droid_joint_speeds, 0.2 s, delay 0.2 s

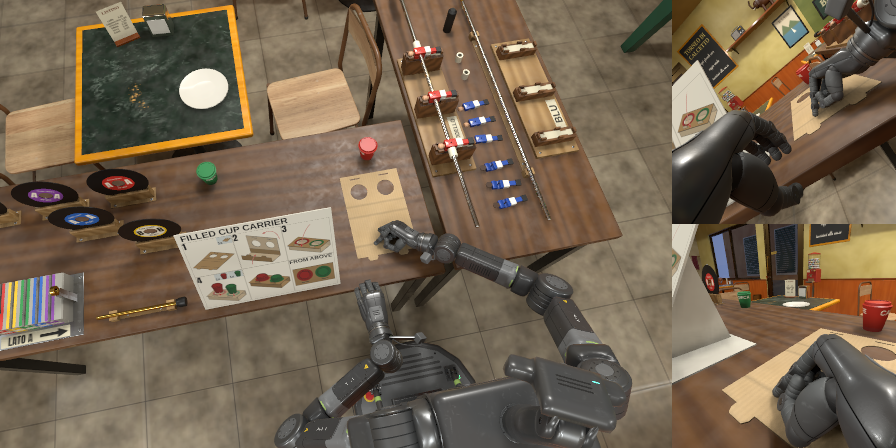R joints 47 17 -69 72 76 -12 15, 535 105 11, 0 74 -67, 88 32 35, 0, tips 21 44 80, 17 47 124, 6 43 75, -10 40 66, -22 39 60. L joints 0 43 -47 137 -32 -69 68, 366 163 46, 50 0 -87, -87 0 -50, 37, tips 15 -21 125, 21 -73 126, 4 -72 125, -12 -72 122, -28 -75 109. Torso joints 313. Base. Camera 120 331 1357, 35 -7 -93, -19 -98 1

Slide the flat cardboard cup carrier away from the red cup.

[-0.26, -0.05, 0.26, 0.20, -0.54, -0.18, 0.27, 1.00, 0.000, 0.000, 0.000, 0.001, 0.007, -0.002, 0.000, 0.000, 0.000, 0.000, 0.000, 0.000, 0.000, 0.000, 0.000, 0.00, 0.00, 0.00, 0.00, 0.00, 0.00, 0.00, 0.62, 0.000, 0.000, 0.000, 0.000, 0.000, 0.000, 0.000, 0.000, 0.000, 0.000, 0.000, 0.000, 0.000, 0.000, 0.000, -0.001, 0.000, 0.000, 0.00]
